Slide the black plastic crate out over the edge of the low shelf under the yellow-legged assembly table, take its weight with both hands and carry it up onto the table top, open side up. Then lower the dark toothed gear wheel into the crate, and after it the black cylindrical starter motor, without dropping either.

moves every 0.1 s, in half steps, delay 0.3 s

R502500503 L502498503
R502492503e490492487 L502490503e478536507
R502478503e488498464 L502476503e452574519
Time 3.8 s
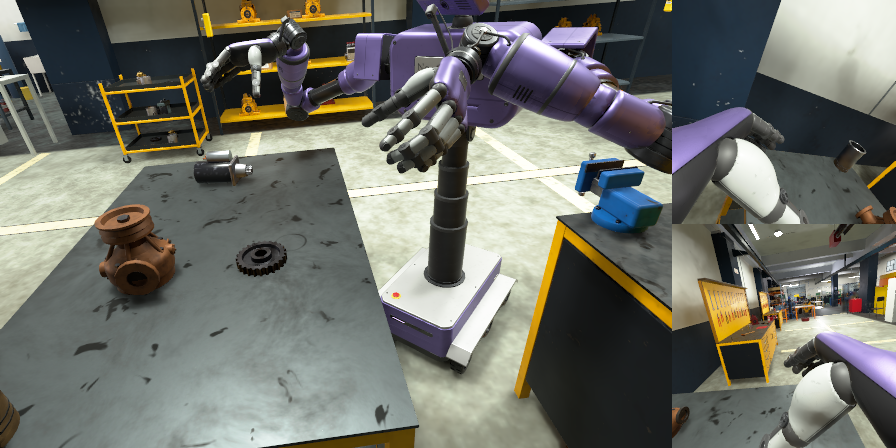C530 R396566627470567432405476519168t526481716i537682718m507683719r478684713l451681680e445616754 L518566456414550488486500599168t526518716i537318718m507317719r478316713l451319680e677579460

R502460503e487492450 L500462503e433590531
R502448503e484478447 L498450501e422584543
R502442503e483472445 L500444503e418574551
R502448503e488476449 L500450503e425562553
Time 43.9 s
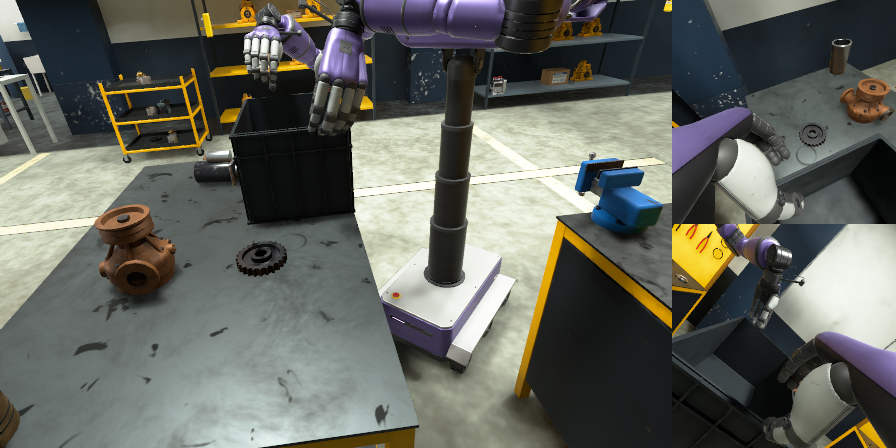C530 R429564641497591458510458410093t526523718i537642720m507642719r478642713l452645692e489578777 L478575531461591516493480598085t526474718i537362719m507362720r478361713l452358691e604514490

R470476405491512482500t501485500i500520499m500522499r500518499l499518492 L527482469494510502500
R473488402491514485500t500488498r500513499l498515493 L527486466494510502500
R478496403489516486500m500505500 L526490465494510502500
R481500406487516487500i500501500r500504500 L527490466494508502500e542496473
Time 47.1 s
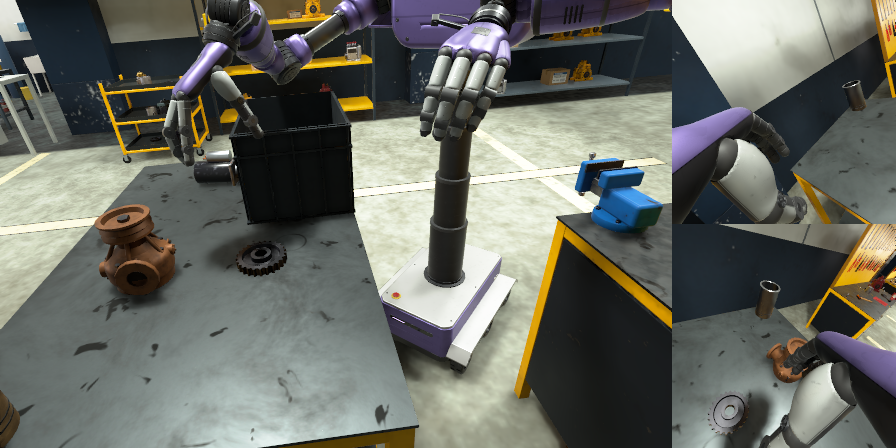C530 R421581491520597487416510447168t526484717i537680719m507680719r478681713l451679681e448550636 L551566454469592475536536586089t527476718i537360719m507360720r478359713l452355692e703502463

L500498503499498498500
hold
R503500500
hold
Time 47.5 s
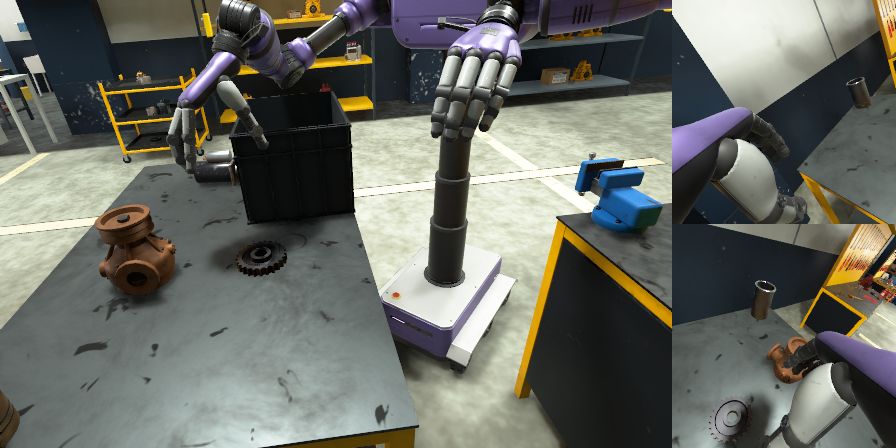C530 R422583490518597484414508449168t526484717i537680719m507680719r478681713l451679681e449552636 L552565453471592473536536586089t527476718i537360719m507360720r478359713l452355692e704502463

Re499476486 L501498504
Re485458494
Re478448497
Re476444495
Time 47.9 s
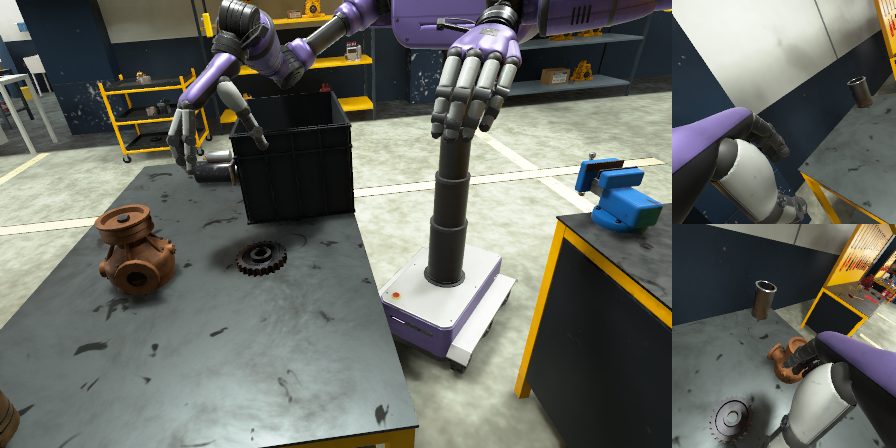C530 R422584490518597485414508449168t526484717i537680719m507680719r478681713l451679681e448551636 L552566453471592473535537586089t527476718i537360719m507360720r478359713l452355692e703502463

Re479444496
Re481442495
Re484442492
Re487442490
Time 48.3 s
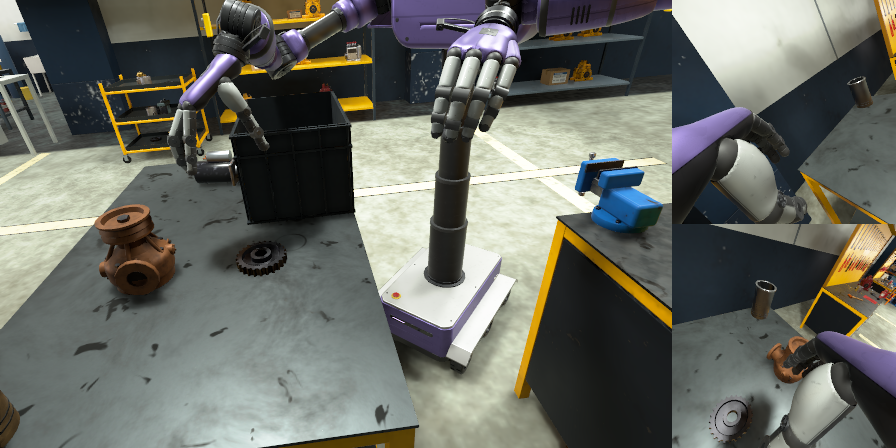C530 R422584489518597485414508449168t526484717i537680719m507680719r478681713l451679681e441541640 L552566453471592473535537586089t527476718i537360719m507360720r478359713l452355692e703502463

R501492502e490442487
Re493444485
Re497444482
Re500446480
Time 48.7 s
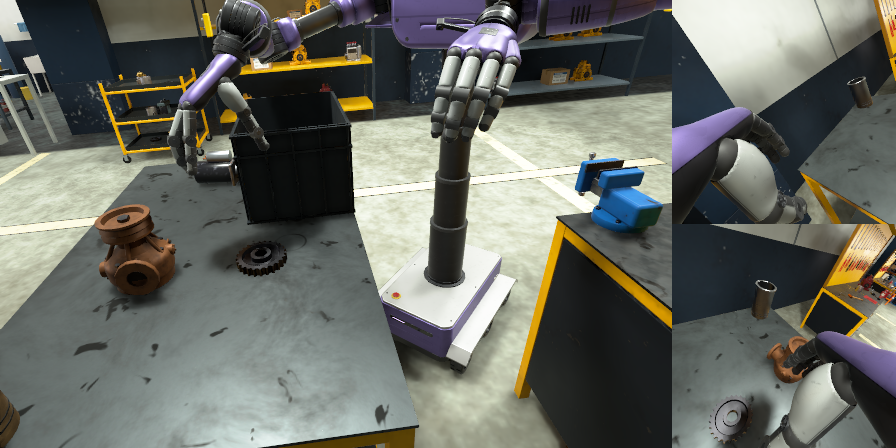C530 R422584489518597485414508449168t526484717i537680719m507680719r478681713l451679681e436528643 L552566453471592473535537586089t527476718i537360719m507360720r478359713l452355692e703502463

Re501444479
Re505448476
Re506446475
Re510448470
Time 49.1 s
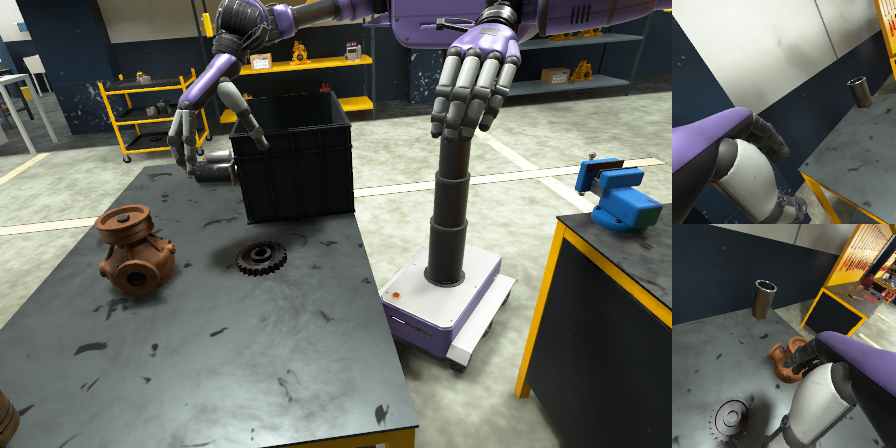C530 R422584489519597485414508449168t526484717i537680719m507680719r478681713l451679681e433515645 L552566453471592473535536586089t527476718i537360719m507360720r478359713l452355692e703502463

Re513452467
Re514452469 Le488500497
Re517452467
Re519458465
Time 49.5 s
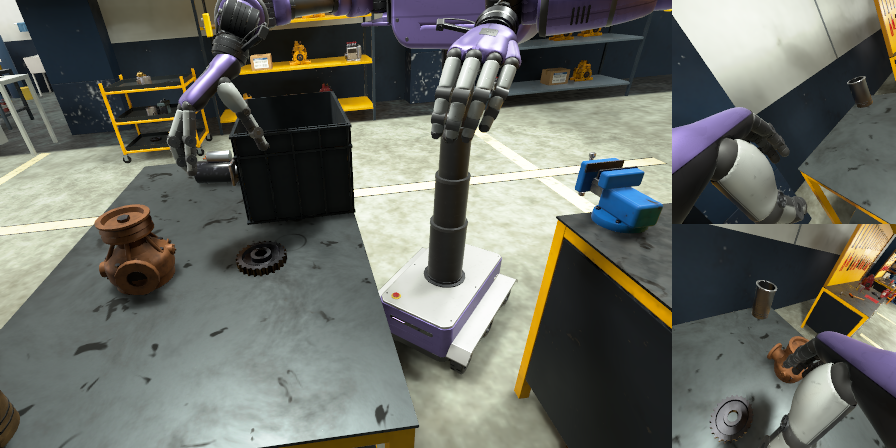C530 R422584489519597484414509449168t526484717i537680719m507680719r478681713l451679681e432502645 L552565453471592473535537586089t527476718i537360719m507360720r478359713l452355692e703501463

Re522452463
R502494503e526452458
Re527458456
Re529462455
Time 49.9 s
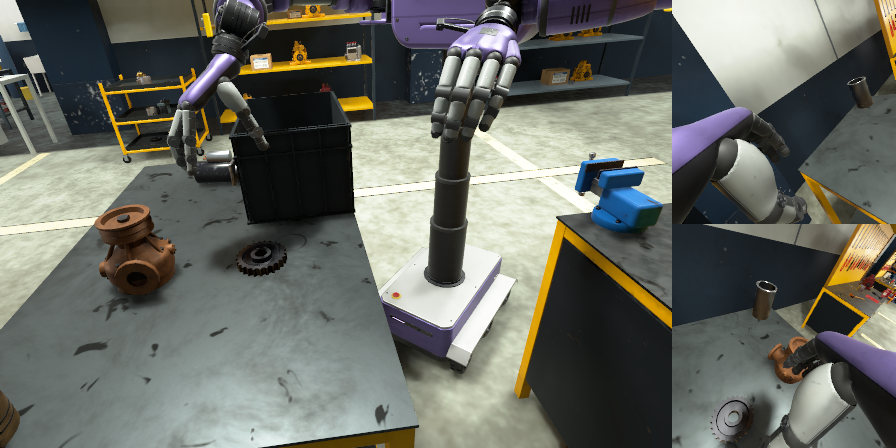C530 R422584489519597484415509449168t526484717i537680719m507680719r478681713l451679681e433489644 L552566453471592473535537586089t527476718i537360719m507360720r478359713l452355692e703501463

Re530466454
Re532468453
Re535468450
Re537470449
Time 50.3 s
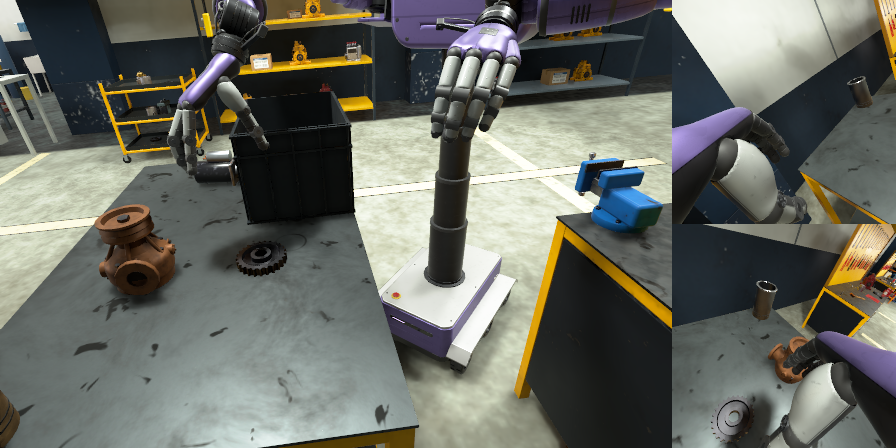C530 R422584489520597484415509449168t526484717i537680719m507680719r478681713l451679681e436476642 L552566453471592473535536586089t527476718i537360719m507360720r478359713l452355692e703501463

hold
Re519510463
R501498504
hold
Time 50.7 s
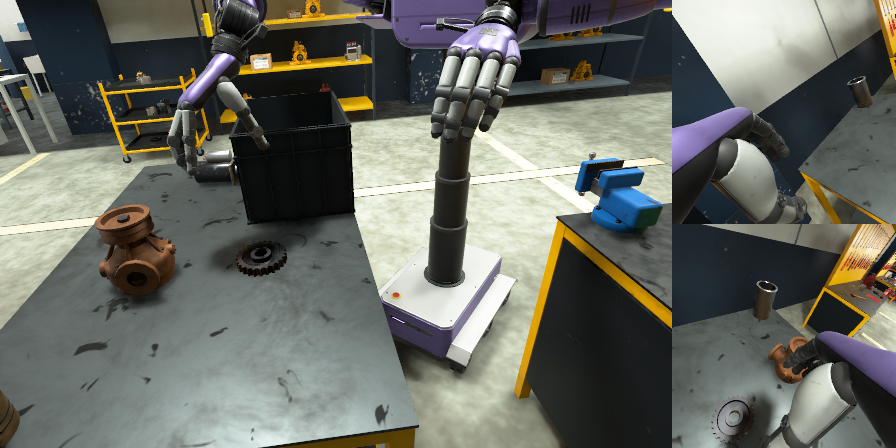C530 R422583489519597484415509449168t526484717i537680719m507680719r478681713l451679681e440466639 L553566453471592473535536586089t527476718i537360719m507360720r478359713l452355692e703501463

hold
R504502502
R513522490502506503500e511560451
R523544477504514505500e519580430
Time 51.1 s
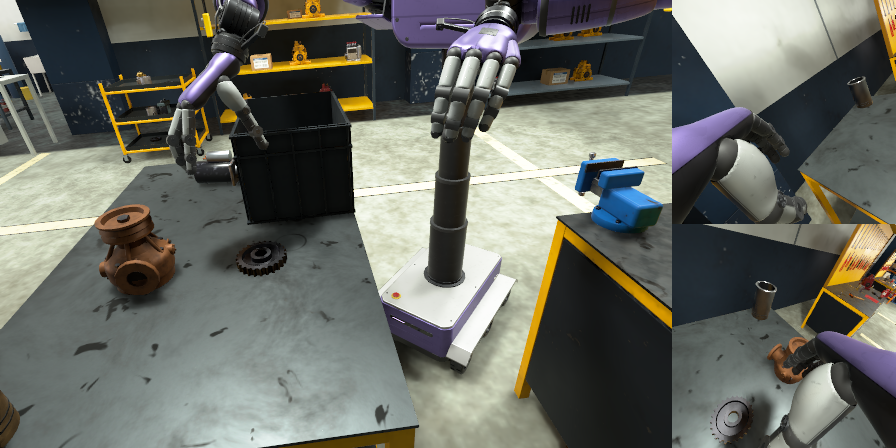C530 R422583489519597484414509449168t526484717i537680719m507680719r478681713l451679681e441464638 L552566453471592473535536586089t527476718i537360719m507360720r478359713l452355692e703501463

R533570467506518508500e532600410
R537580459506520508500
R541588458506522508500
R538586458503522510500e566616396
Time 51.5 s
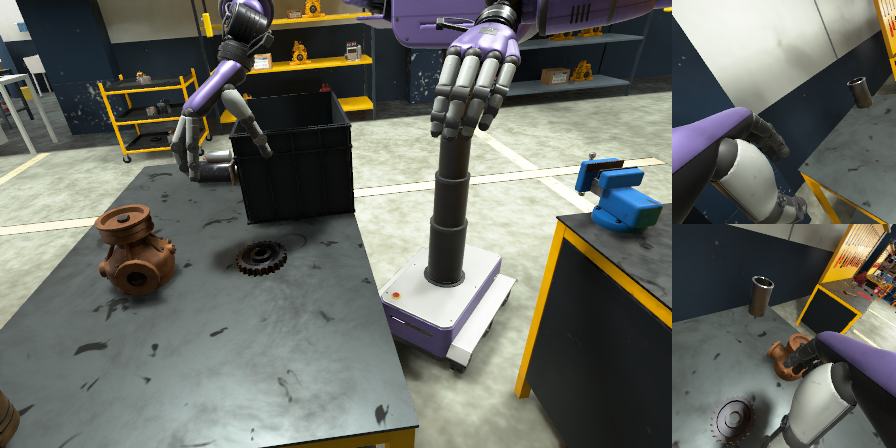C530 R426594484514598486409507459168t526484717i537680719m507680719r478681713l451679681e444473630 L552566453471592473535537586089t527476718i537360719m507360720r478359713l452355692e703501463

R535584463503520510500e563638411
R532586470502518509500e569630419 Le486508498
R528586474500514507500e577608426
R524578479499512508500
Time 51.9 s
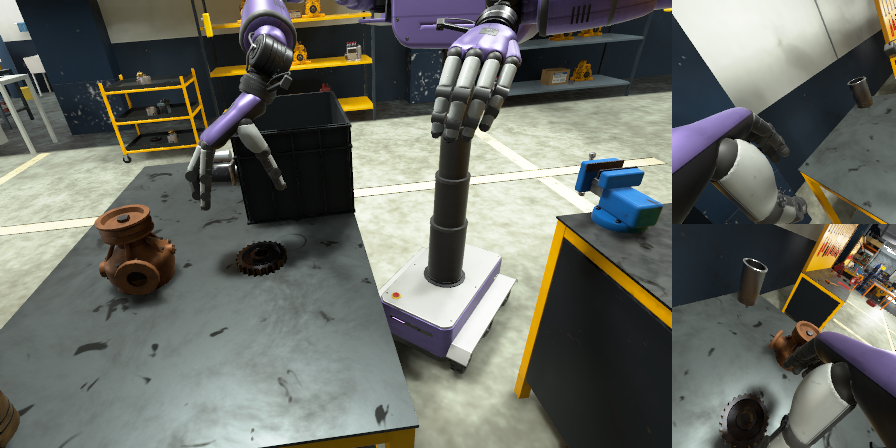C530 R432610476508599489404505473168t526484717i537680719m507680719r478681713l451679681e454492612 L553566453471592473535537586089t527476718i537360719m507360720r478359713l452355692e703501463

R519572485496510508500
R515566491496508508500
R509562495
R507558500498502504500
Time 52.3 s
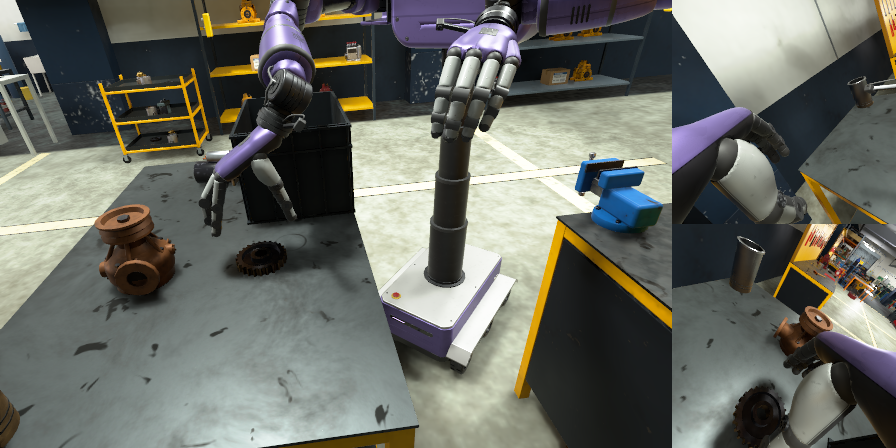C530 R436627470504600491402502482168t526484717i537680719m507680719r478681713l451679681e466507601 L553566453471592473535536586089t527476718i537360719m507360720r478359713l452355692e703501463

R504552505e550586479
R503546508e543586487
R502542509e543582490
R502536506e547576489
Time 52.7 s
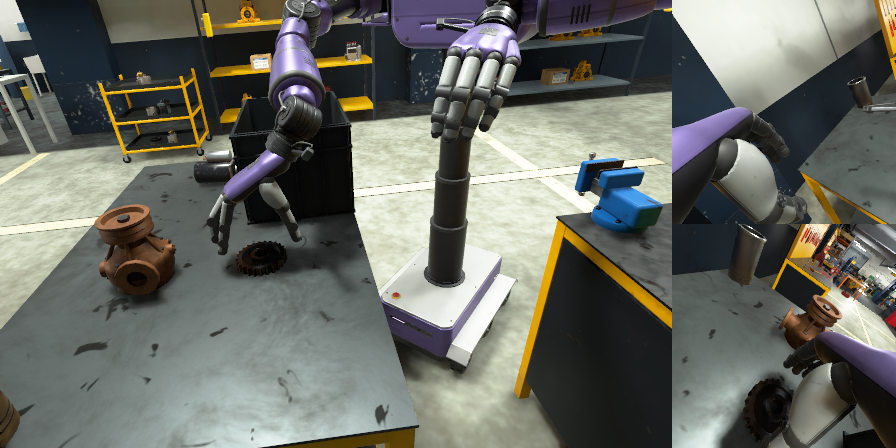C530 R437640468502600492401501485168t526484717i537680719m507680719r478681713l451679681e473519597 L552566453471592473535537586089t527476718i537360719m507360720r478359713l452355692e703501463

R502530506e549566488
R503524508e547556486
R503512508
hold
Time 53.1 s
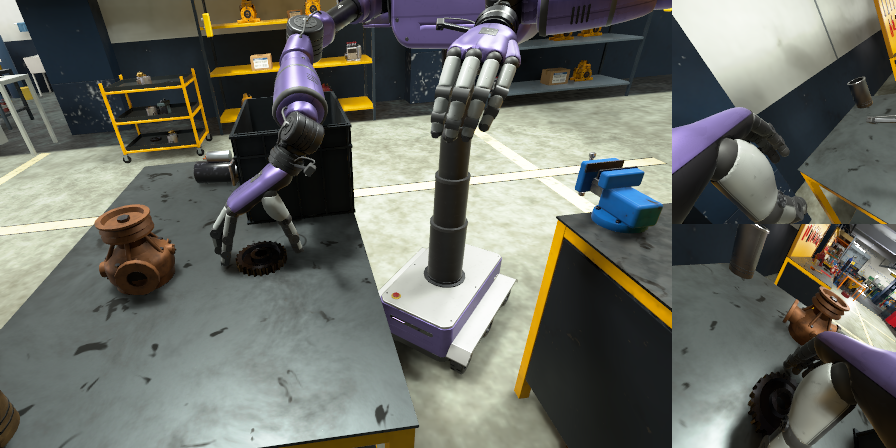C530 R437649469502600491401500485168t526484717i537680719m507680719r478681713l451679681e475529598 L552566453471592473535537586089t527476718i537360719m507360720r478359713l452355692e703501463

hold
Rt500508501i500495500m500496500r500495500l501497502
Rt500509501i500494500m500495500
Rt500508501i500495500r500494500
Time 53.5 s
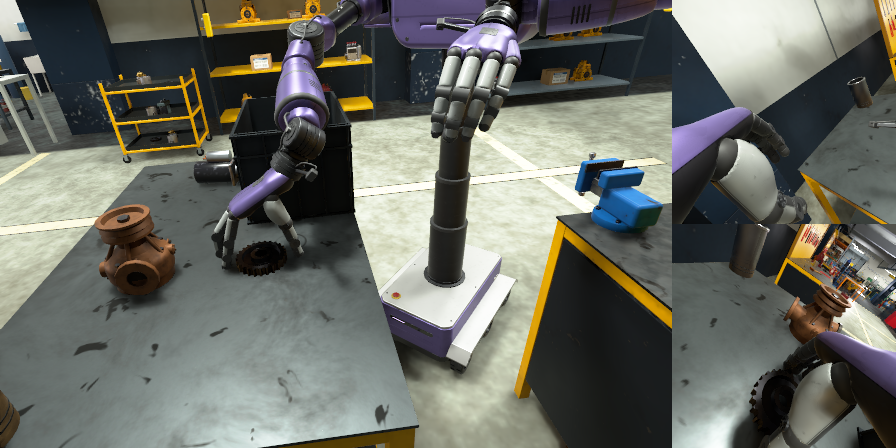C530 R437650469500600490401499485168t526484717i537680719m507680719r478681713l451679681e475531599 L552566453471592473535537586089t527476718i537360719m507360720r478359713l452355692e703501463

Rt500505500i500495500m500494500r500494500l500501500
Rt500505500i500495500r500494500
Rt500504500i500495500m500494500r500494500l500499500
Rt500505500i500495500m500494501r500494500l500496502
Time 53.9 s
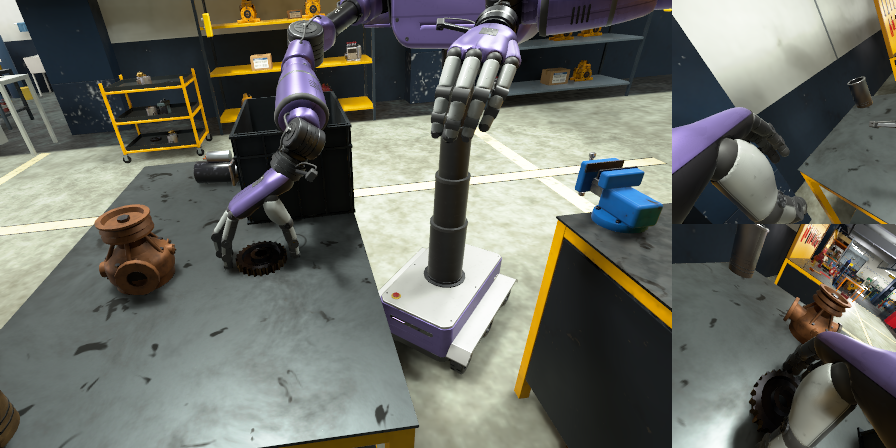C530 R437650469500600490401499485154t526494718i537672719m507676719r478674713l451676683e475531599 L552566453471592473535536586089t527476718i537360719m507360720r478359713l452355692e703501463

Rt500505500i500495500m500494501r500494500l500495503
Rt500505500i500495500m500494500r500494500l499494503
Rt500504500i500495500m500495500r500494500l500496502
Rt500504500i500495500m500495500r500494500l500499500
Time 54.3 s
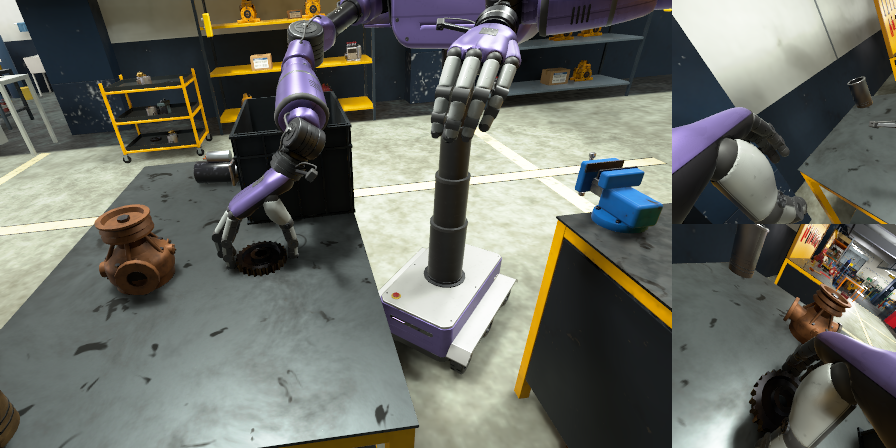C530 R437650469500600490401499485141t527500718i537665719m507670719r478666712l452670686e475531599 L552566453471592473535536586089t527476718i537360719m507360720r478359713l452355692e703501463

Rt500504500i500501500m500494500r500494500l500496501
Rt500504500i500501500r500494500l500494502
Rt500499500m500494500r500494500l499493502
Rt499500500i500499500m500499501r500502500l499500500
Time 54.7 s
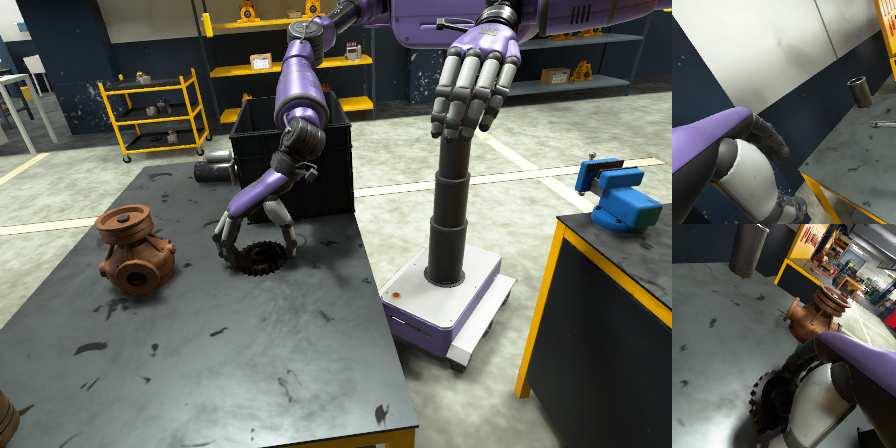C530 R437650469500600490401499485132t527505718i537662719m507665719r479657712l453659690e475531599 L552566453471592473535536586089t527476718i537360719m507360720r478359713l452355692e703501463

Rt500513501i500492501m500496501l499508498
Rt501528500i499485501m500492500
Rt502538498i499480501m500489500
Rm500488500
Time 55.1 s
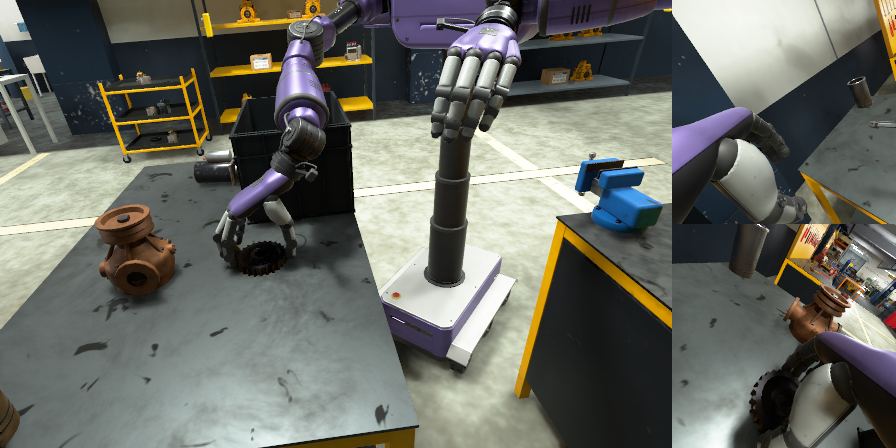C530 R437650469500600490401499485130t526506718i537662719m507663719r478657712l453654692e475531599 L552566453471592473535537586089t527476718i537360719m507360720r478359713l452355692e703501463

Rt502536498i500479501m500487500r500499500l500499501
Ri500478501
hold
hold
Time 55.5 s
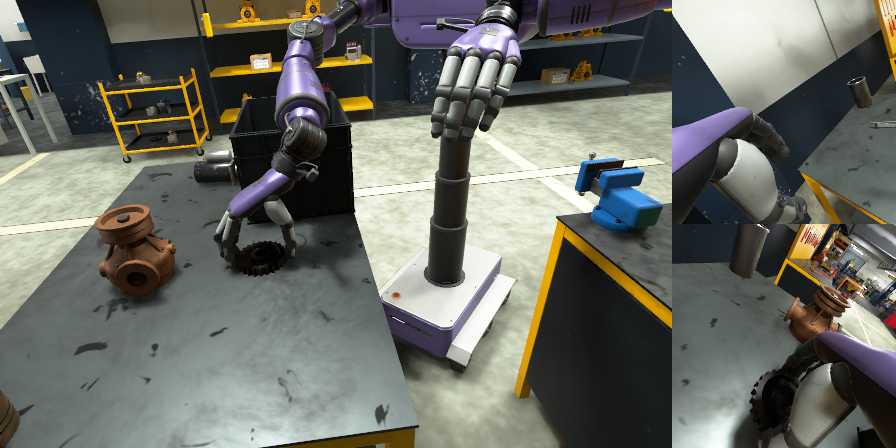C530 R437650469500600490401499485127t526509718i537662719m507663719r478658712l452661689e475531599 L552566453471592473535537586089t527476718i537360719m507360720r478359713l452355692e703501463

hold
hold
hold
R502496503e545534483
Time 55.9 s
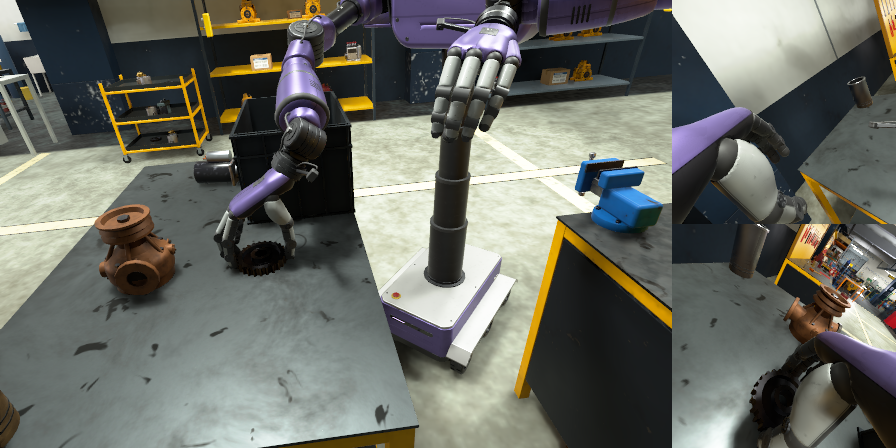C530 R437650469500600490401499485127t526509718i537662719m507663719r479657712l452657691e475531599 L552566453471592473535537586089t527476718i537360719m507360720r478359713l452355692e703501463

R502494503e543536484
R501492504e542532483
R501488504e539526482
R502484503e539526485
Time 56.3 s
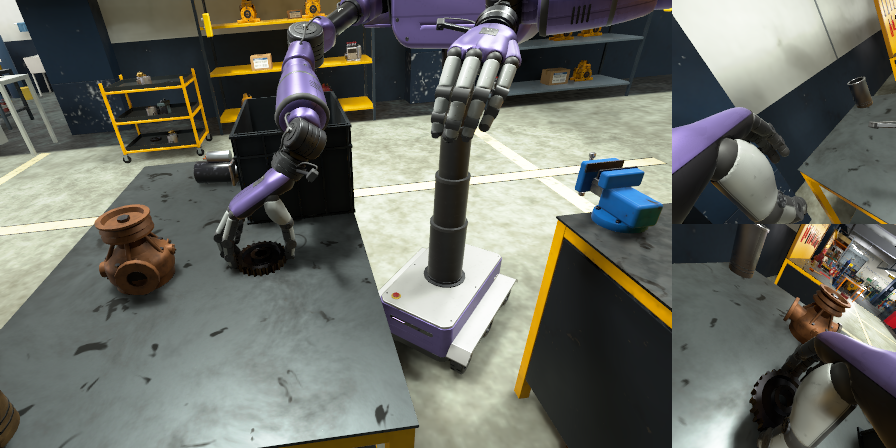C530 R437650469500600491401499485127t526509718i537662719m507663719r479657712l452657691e475533600 L552566453471592473535536586089t527476718i537360719m507360720r478359713l452355692e703501463

R502480503e538522484
R501474504e534516482
R502468503
R502464503
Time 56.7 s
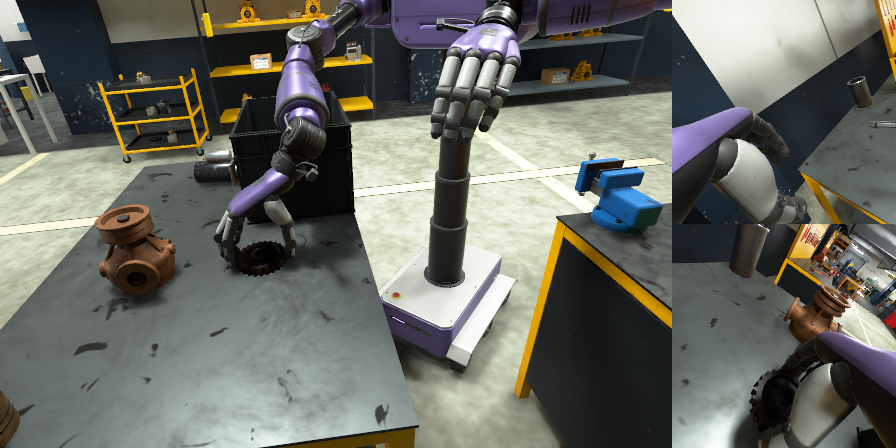C530 R437650469500600491401499485127t526509718i537662719m507663719r479657712l452657691e474535601 L552566453471592473535536586089t527476718i537360719m507360720r478359713l452355692e703501463

R502460503
R502460503
R502452503
R502456506
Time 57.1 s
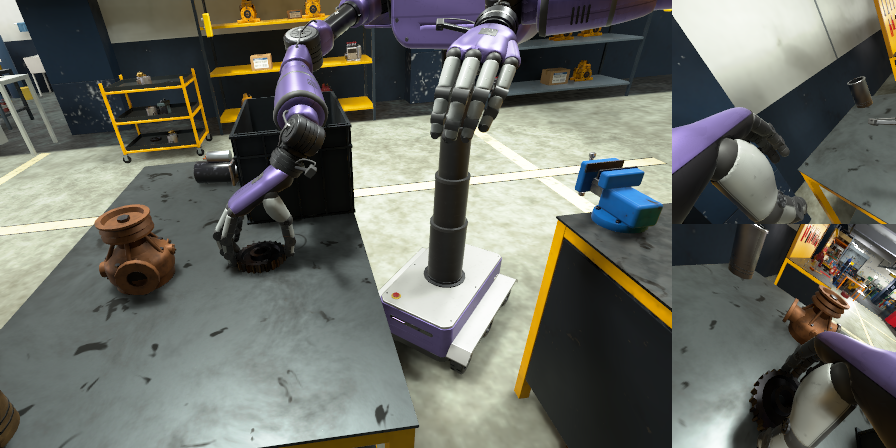C530 R437646469501599490401499485127t526509718i537662720m507663720r479657712l452657691e472534602 L552566453471592473535536586089t527476718i537360719m507360720r478359713l452355692e703501463

hold
R504482505
R505484504500500500500
hold
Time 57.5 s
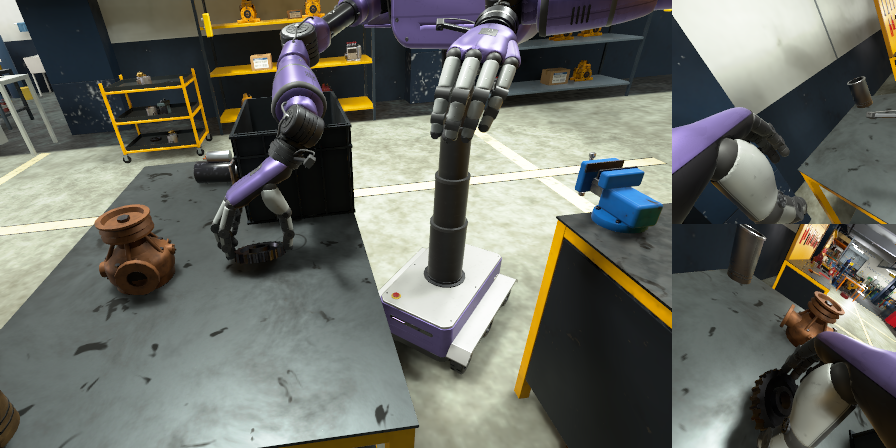C530 R437642469501600490401500485127t526509718i537662720m507663720r479657712l452657691e470532603 L552566453471592473535536586089t527476718i537360719m507360720r478359713l452355692e703501463

R502482506
R502484506
Re538496471
Re539484465
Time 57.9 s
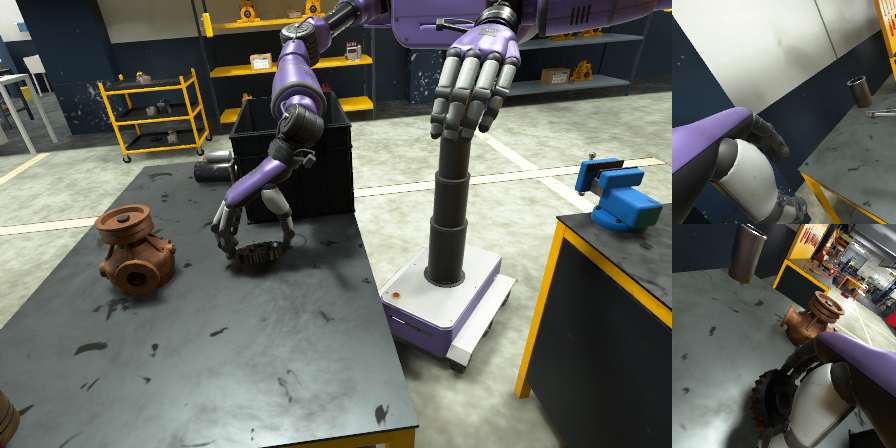C530 R437642469501600490401500485127t526509718i537662720m507663720r479657712l452657691e470532603 L552566453471592473535536586089t527476718i537360719m507360720r478359713l452355692e703501463

Re539478465
Re540482464
Re542484466
R504480505e543490467
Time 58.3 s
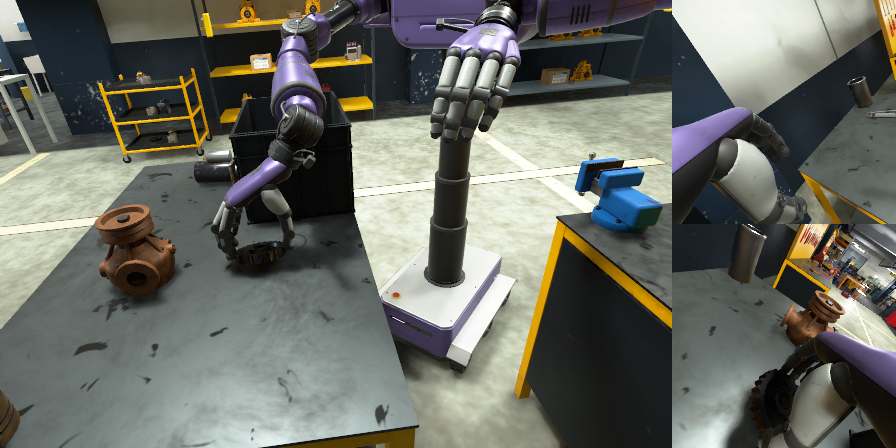C530 R437642469501599490401500485127t526509718i537662720m507663720r479657712l452657691e471526601 L552566453471592473535536586089t527476718i537360719m507360720r478359713l452355692e703501463

Re552502463
Re547494466
Re558500461
Re549498465
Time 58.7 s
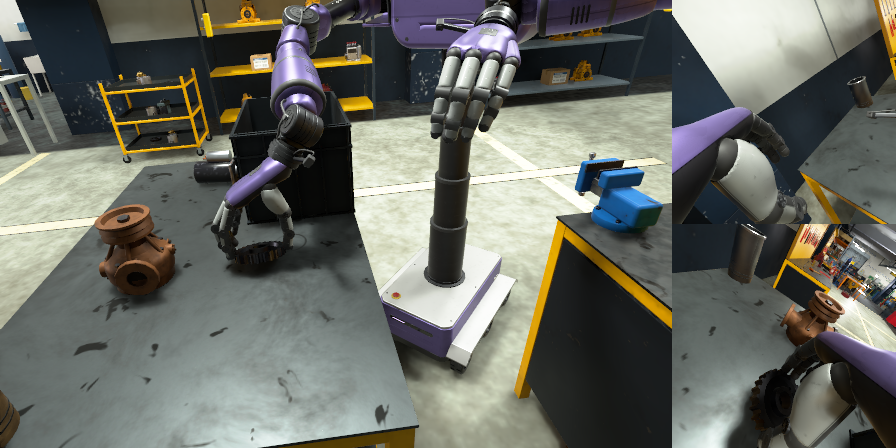C530 R437642469502599490401500485127t526509718i537662720m507663720r479657712l452657691e472519598 L552566453471592473535536586089t527476718i537360719m507360720r478359713l452355692e703501463

R504480505e555508463
Re551504468 Le485510497
Re551520468
Re541538478
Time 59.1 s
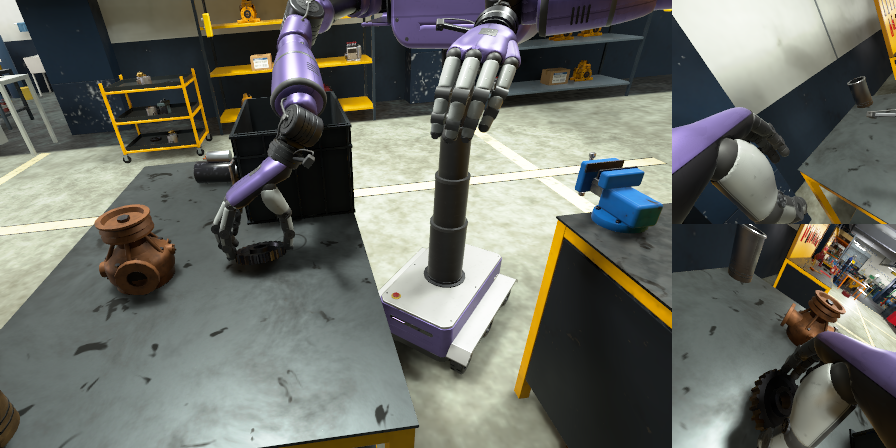C530 R437642469502599490401501485127t526509718i537662720m507663720r479657712l452657691e475512595 L552566453471592473535536586089t527476718i537361719m507360720r478359713l452355692e703501463

Re538542481
Re537546482
Re535546483
Re533544484
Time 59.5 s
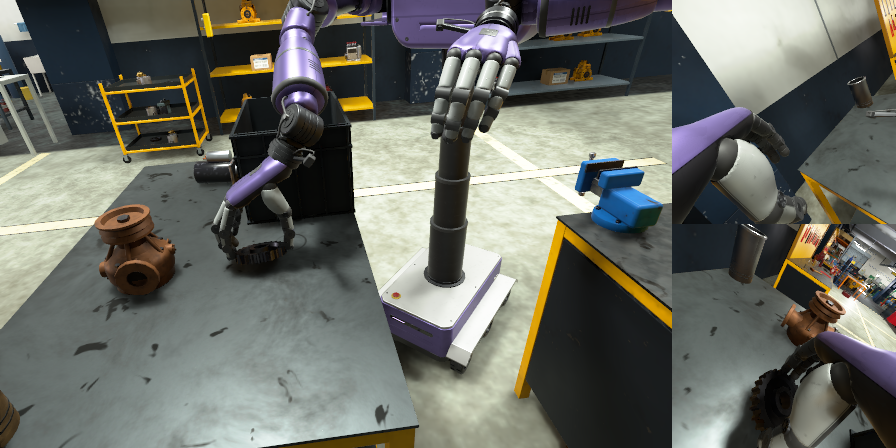C530 R437642469502600490401500485127t526509718i537662720m507663720r479657712l452657691e478509593 L552566453471592473535536586089t527476718i537360719m507360720r478359713l452355692e703502463

Re533544484
Re533544484
Re529534485
R508484501500502500500
